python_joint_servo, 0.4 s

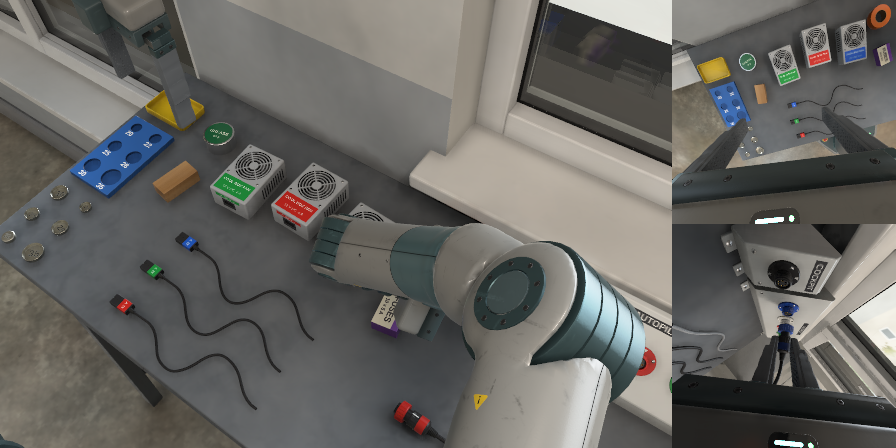R joints 101 -18 -131 83 -103 109 -157, 637 -20 116, 51 -78 -38, 70 11 71, 20. L joints -16 118 20 107 116 -84 24, 481 505 282, 0 0 -100, 0 -100 0, 128. Torso joints 635. Base. Camera 233 -140 858, 37 45 -81, 71 -70 -6
right.servo_j([1.767, -0.312, -2.278, 1.443, -1.795, 1.908, -2.741])
right.gripper.move(0.020)
left.servo_j([-0.279, 2.060, 0.343, 1.862, 2.028, -1.464, 0.421])
left.gripper.move(0.128)
torso.move(0.635)
base.move(0.000, 0.000, 0.000)

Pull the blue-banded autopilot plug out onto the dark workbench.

right.servo_j([1.764, -0.310, -2.271, 1.426, -1.780, 1.916, -2.739])
right.gripper.move(0.000)
